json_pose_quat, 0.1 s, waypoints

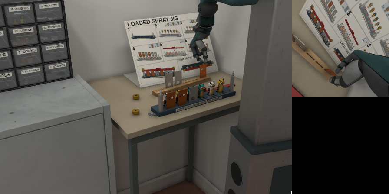R 554 -33 93, -31 -25 -92, 88 30 -38, 6, tips 21 20 125, 20 47 120, 5 35 72. Base. Camera -722 516 551, 89 -20 -42, -23 -97 -2
{"arm": {"position": [0.554, -0.033, 0.093], "rotation": [0.057, -0.557, -0.805, 0.195], "gripper": 0.006, "thumb": [0.021, 0.020, 0.125], "index": [0.020, 0.047, 0.120], "middle": [0.005, 0.035, 0.072]}, "base": [0.000, 0.000, 0.000]}

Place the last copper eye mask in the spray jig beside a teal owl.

{"arm": {"position": [0.556, -0.033, 0.090], "rotation": [0.055, -0.556, -0.806, 0.197], "gripper": 0.007, "thumb": [0.022, 0.019, 0.125], "index": [0.021, 0.047, 0.120]}, "base": [0.000, 0.000, -0.001]}
